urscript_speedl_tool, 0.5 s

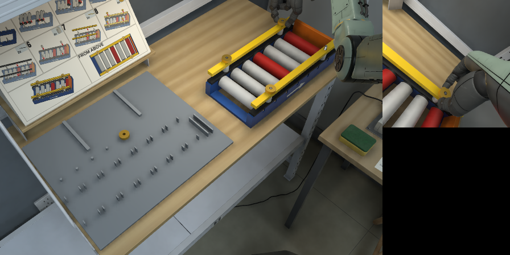R 290 743 1003, 0 100 0, -75 0 66, 10, tips 17 36 148, 21 76 150, 8 54 76, -13 51 68. Base. Camera 855, -1 80 61, 100 1 0

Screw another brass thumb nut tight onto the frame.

speedl(in_tool([0.000, 0.000, 0.000, 0.00, -0.01, 0.54]), a=5)
rq_move(255)
set_thumb([0.005, 0.002, 0.000])
set_index([0.000, 0.000, 0.000])
set_middle([0.000, 0.000, 0.000])
set_ring([0.000, 0.002, -0.002])
set_base([0.000, 0.000, 0.000])
